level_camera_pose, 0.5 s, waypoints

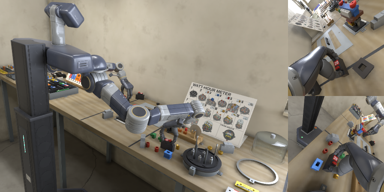R 177 591 976, 0 100 0, -81 0 58, 39, tips 16 18 124, 24 72 125, 6 71 126, -10 41 58, -22 41 53. L -90 591 1556, 0 100 1, -75 -1 66, 39, tips 15 -16 124, 24 -69 125, 6 -70 125, -9 -40 59, -21 -39 53. Base. Camera 658, 3 34 94, 100 -9 0
R544648494500600500419500558039t500500500i500500500m500500500r500500500l500500500 L477648639500600501425499566039t500500500i500500500m500500500r500500500l500500500 B500500500

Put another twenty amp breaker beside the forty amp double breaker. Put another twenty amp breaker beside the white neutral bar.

R531619512500600501439500579024t501521495i499490498m499489497r499502497l500501498 L460619649500600501424499565024t502478496i499511497m500511496r500499499l500499499
